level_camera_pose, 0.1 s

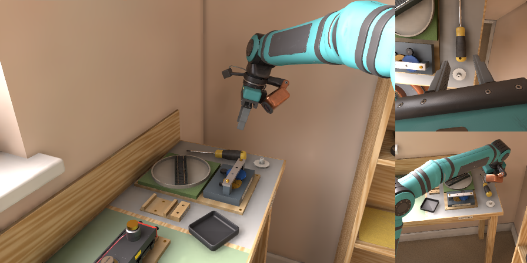R 131 364 864, -24 97 3, 12 -1 99, 45. Camera 494, 0 42 91, 100 1 0
R533591466476597503512499599045

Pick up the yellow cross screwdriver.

R530600466458590510523500597052
